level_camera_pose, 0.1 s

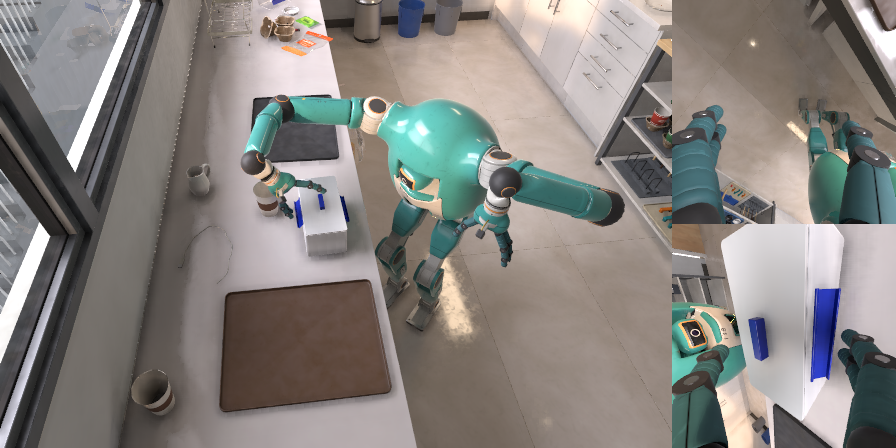R -102 1062 1037, 61 79 9, -78 62 -13, 124, tips 0 -71 146, 12 70 147, -12 70 147. L 390 960 770, 0 100 0, -77 0 63, 126, tips 0 75 145, 12 -74 147, -12 -74 147. Base. Camera 2025, 0 75 66, 100 0 0
R475766509561579509422562487124t500500500i500500500m500500500 L598740442500600500423500563126t500500500i500500500m500500500 B500500500

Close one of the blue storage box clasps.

R474767509562578509423562487124t500501500
